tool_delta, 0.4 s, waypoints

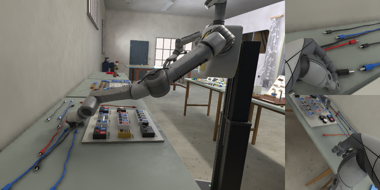R 268 98 1741, 0 100 0, -80 0 -60, 104, tips 9 -10 133, 25 112 135, 7 113 135, -11 113 131. L -345 396 1015, 3 78 62, 100 0 -4, 0, tips 18 -43 122, 20 -59 124, 7 -47 73, -11 -44 65. Base. Camera 400, 1 20 98, 100 -5 0

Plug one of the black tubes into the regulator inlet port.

R499500500500499500500t500500500i500500500m500500500r500500500 L511513475499501501500t503476488i504525484m500499496r500498496
